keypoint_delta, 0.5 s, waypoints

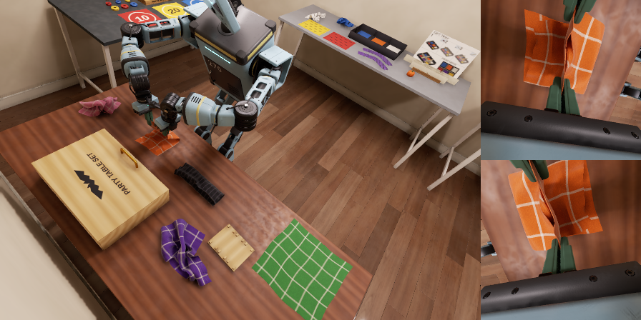R -270 928 933, 16 98 -13, -65 0 -76, 2. L -186 920 870, -16 98 14, 64 0 77, 3. Base. Camera 1005, 15 76 63, 98 -19 0

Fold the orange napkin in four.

R470525464520495527526500534 L472526466522494525528500533 B500500500
